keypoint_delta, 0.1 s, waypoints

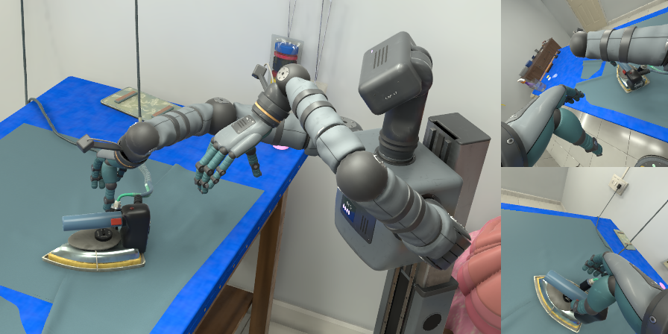R -229 906 1310, -18 98 -6, -40 -2 92, 66, tips 15 6 125, 21 87 125, 4 87 125, -12 88 122, -27 90 109. L 28 778 1213, 0 100 0, 91 0 41, 96, tips 15 12 123, 21 -106 124, 4 -106 125, -13 -107 122, -28 -104 102. Camera 1067, 5 53 85, 100 -9 0

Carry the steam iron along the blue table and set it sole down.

R499508498491499501504501496t500500500i500499500m500501500r500500500l500500500 L501500501499500500499499500
